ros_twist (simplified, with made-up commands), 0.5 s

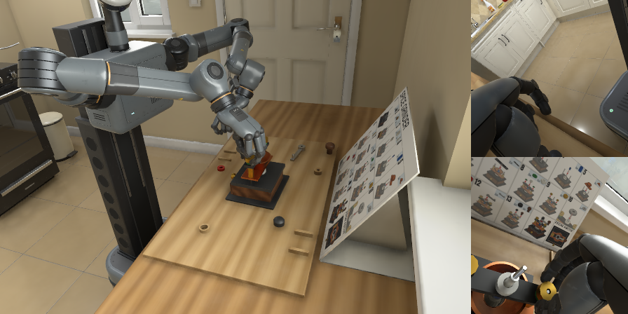R 608 -131 152, 0 -1 -100, 99 -16 0, 21, tips 17 28 123, 25 66 125, 6 65 125, -13 40 67. L 379 120 51, 0 1 -100, 33 94 1, 30, tips 17 -15 108, 27 -78 109, 6 -44 74, -13 -40 66. Base. Camera 1003 -778 610, -48 71 -52, 85 53 -7

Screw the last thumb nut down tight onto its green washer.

right_twist: {linear: {x: 0.001, y: 0.000, z: -0.001}, angular: {x: 0.01, y: 0.02, z: -0.44}}
right_gripper: {position: 0.002}
right_thumb: {thumb_x: 0.006, thumb_y: 0.049, thumb_z: -0.023}
right_index: {index_x: -0.001, index_y: -0.027, index_z: -0.011}
right_middle: {middle_x: 0.000, middle_y: -0.025, middle_z: -0.012}
right_ring: {ring_x: 0.000, ring_y: 0.000, ring_z: -0.008}
left_twist: {linear: {x: 0.000, y: 0.000, z: 0.000}, angular: {x: 0.00, y: 0.00, z: 0.00}}
left_gripper: {position: 0.030}
left_thumb: {thumb_x: 0.000, thumb_y: 0.000, thumb_z: 0.000}
left_index: {index_x: 0.000, index_y: 0.000, index_z: 0.000}
left_middle: {middle_x: 0.000, middle_y: 0.000, middle_z: 0.000}
left_ring: {ring_x: 0.000, ring_y: 0.000, ring_z: 0.000}
cmd_vel: {linear: {x: 0.000, y: 0.000}, angular: {z: 0.000}}
